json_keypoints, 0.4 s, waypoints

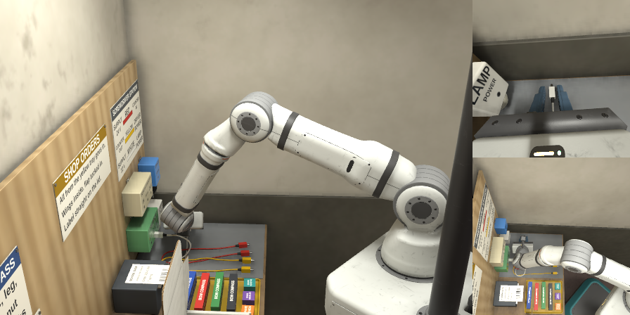R 723 118 25, 55 -59 -59, -72 -69 1, 23. Camera -363 964 856, 65 -64 -41, -70 -71 -1
{"arm": {"points": [657.4, 188.2, 95.7, 738.9, 132.4, 24.3, 707.8, 102.8, 24.8]}}

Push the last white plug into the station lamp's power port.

{"arm": {"points": [657.4, 186.8, 87.9, 739.1, 131.2, 16.5, 708.1, 101.6, 16.9]}}
